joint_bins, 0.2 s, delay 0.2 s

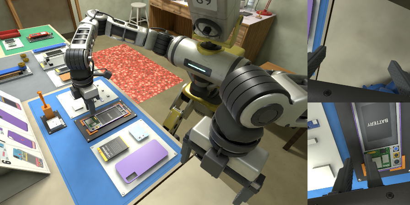R joints 114 48 -109 100 -74 86 -124, 450 -226 42, 0 0 -100, 12 99 0, 21. L joints 133 44 -114 88 -60 99 -141, 450 250 177, 0 0 -100, 0 100 0, 110. Torso joints 232. Base. Camera 661 275 523, -56 -49 -66, -68 73 4

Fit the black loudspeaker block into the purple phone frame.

133 158 128 142 122 138 115 79 128 128 128 128 128 128 128 255 128 128 128 128
